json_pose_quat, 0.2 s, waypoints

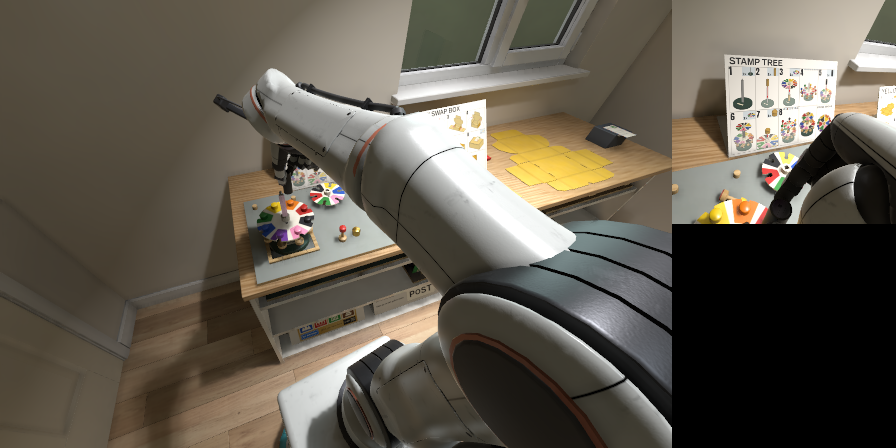R 575 -11 290, 24 20 -95, 66 -75 0, 7, tips 21 46 176, 22 86 178, 10 63 89, -14 61 80, -32 60 72. Camera 13 121 688, 62 -31 -72, -44 -90 0
{"arm": {"position": [0.575, -0.011, 0.290], "rotation": [0.055, -0.925, -0.346, -0.149], "gripper": 0.007, "thumb": [0.021, 0.046, 0.176], "index": [0.022, 0.086, 0.178], "middle": [0.010, 0.063, 0.089], "ring": [-0.014, 0.061, 0.080], "little": [-0.032, 0.060, 0.072]}}

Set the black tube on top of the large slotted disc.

{"arm": {"position": [0.586, 0.000, 0.285], "rotation": [0.055, -0.925, -0.345, -0.148], "gripper": 0.000, "thumb": [0.023, 0.064, 0.171], "index": [0.025, 0.069, 0.173], "middle": [0.009, 0.063, 0.090], "ring": [-0.015, 0.060, 0.080], "little": [-0.031, 0.060, 0.072]}}
